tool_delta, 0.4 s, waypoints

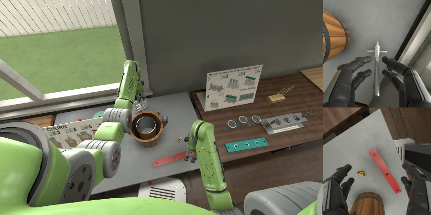R 164 741 200, 0 100 0, -24 0 -97, 118, tips 18 -67 147, 18 67 147, -18 67 147, -18 -66 147. L -155 719 542, 0 100 -1, -54 1 84, 22, tips 18 18 147, 18 -20 147, -18 -20 147, -18 20 147. Base. Head 9 57. Camera 875, 0 84 54, 100 0 0

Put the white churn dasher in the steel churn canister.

R500500500500500500501t501499500i500500500m500500500r500500500 L500500524499499501482t500490500i500509500m500509500r500491500 B500500500
